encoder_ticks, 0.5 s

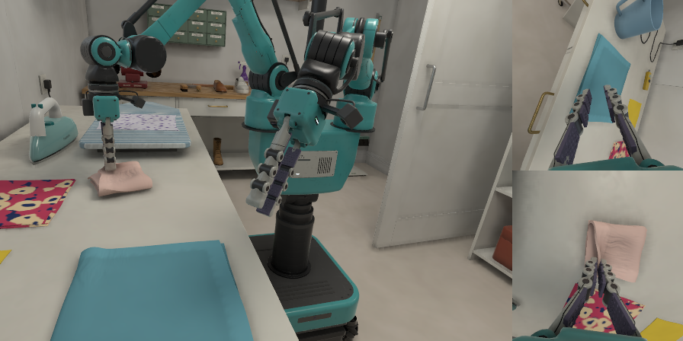R joints 62 37 133 4 88 15, 307 -665 849, 7 1 -100, 97 22 7, 3. L joints -38 67 98 10 51 74, 729 -410 939, 41 -49 -77, 50 -58 64, 26. Torso joints 99. Camera 1128 -553 1136, -89 29 -35, 28 96 8
2754,2464,3561,2090,3055,2219,3,1618,2809,3166,2164,2626,2895,26,99

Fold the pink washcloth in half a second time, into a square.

2745,2463,3545,2085,3055,2223,0,1618,2809,3166,2164,2626,2895,26,99
